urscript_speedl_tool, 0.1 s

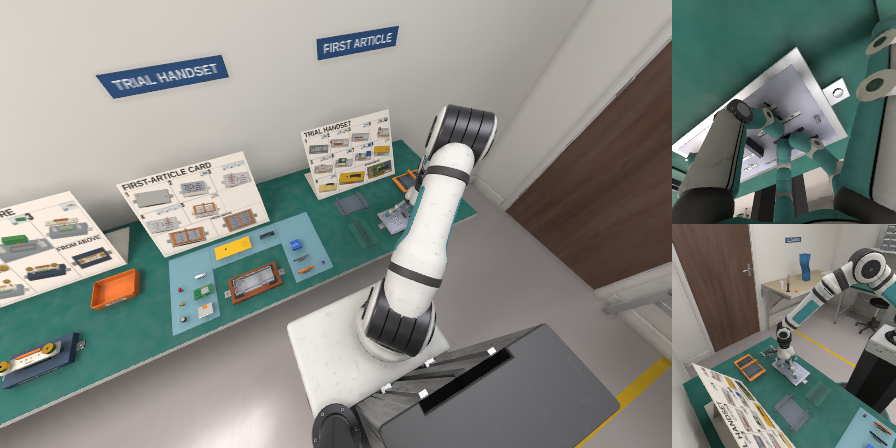R 334 803 619, 0 100 -8, 43 -7 -90, 12, tips 0 -13 132, 113 -37 129, 8 11 133, -9 12 133, -109 -35 133. Base. Camera 817, 0 82 57, 100 0 0

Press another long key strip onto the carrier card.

speedl(in_tool([-0.004, -0.001, 0.021, 0.00, 0.00, 0.00]), a=5)
rq_move(235)
set_thumb([0.000, 0.000, 0.000])
set_index([0.000, 0.000, 0.000])
set_middle([0.000, 0.000, 0.000])
set_ring([0.000, 0.000, 0.000])
set_little([0.000, 0.000, 0.000])
set_base([0.000, 0.000, 0.00])
